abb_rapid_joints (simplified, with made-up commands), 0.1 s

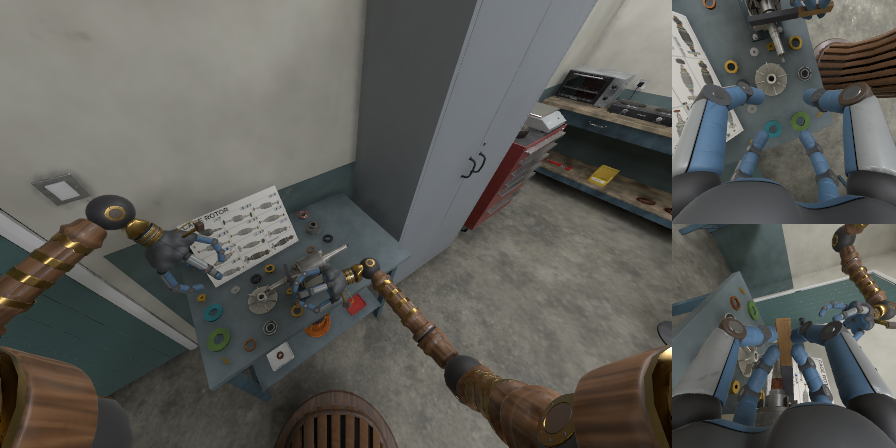R joints 48 21 -81 87 108 -80 -31, 474 136 156, -37 93 -5, 79 34 51, 25, tips 0 -23 176, 22 2 175, 5 21 175, -20 -1 175. L joints 92 70 -89 120 95 -89 91, 494 399 283, 0 -42 -91, -47 -80 37, 79, tips 0 49 179, 50 0 179, 0 -50 179, -49 0 179. Torso joints 469. Base. Head 0 46. Camera 117 3 894, 69 0 -72, 0 -100 0
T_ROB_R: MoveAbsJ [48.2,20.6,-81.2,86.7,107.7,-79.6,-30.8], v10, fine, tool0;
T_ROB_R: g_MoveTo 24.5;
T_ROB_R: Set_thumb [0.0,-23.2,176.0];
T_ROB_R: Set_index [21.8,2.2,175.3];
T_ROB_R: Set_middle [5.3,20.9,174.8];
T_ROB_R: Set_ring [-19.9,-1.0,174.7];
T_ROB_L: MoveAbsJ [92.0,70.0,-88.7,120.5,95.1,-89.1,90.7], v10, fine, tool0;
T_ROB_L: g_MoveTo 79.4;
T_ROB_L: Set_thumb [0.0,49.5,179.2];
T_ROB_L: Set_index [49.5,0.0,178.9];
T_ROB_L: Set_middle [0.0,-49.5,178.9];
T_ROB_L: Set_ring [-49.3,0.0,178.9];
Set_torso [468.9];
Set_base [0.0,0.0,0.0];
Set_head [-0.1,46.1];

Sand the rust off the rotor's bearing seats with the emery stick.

T_ROB_R: MoveAbsJ [51.6,20.5,-83.6,91.5,105.4,-79.2,-19.6], v200, fine, tool0;
T_ROB_R: g_MoveTo 9.3;
T_ROB_R: Set_thumb [2.0,-14.2,171.6];
T_ROB_R: Set_index [7.2,-11.7,166.7];
T_ROB_R: Set_middle [-11.3,7.3,166.9];
T_ROB_R: Set_ring [-8.8,12.0,167.7];
T_ROB_L: MoveAbsJ [92.3,70.0,-88.7,120.8,95.2,-89.1,90.7], v20, fine, tool0;
T_ROB_L: g_MoveTo 79.5;
T_ROB_L: Set_thumb [0.0,49.7,179.3];
T_ROB_L: Set_index [49.9,0.0,179.0];
T_ROB_L: Set_middle [0.0,-49.9,179.0];
T_ROB_L: Set_ring [-49.7,0.0,179.0];
Set_base [0.0,0.1,0.0];
Set_head [-0.2,46.2];
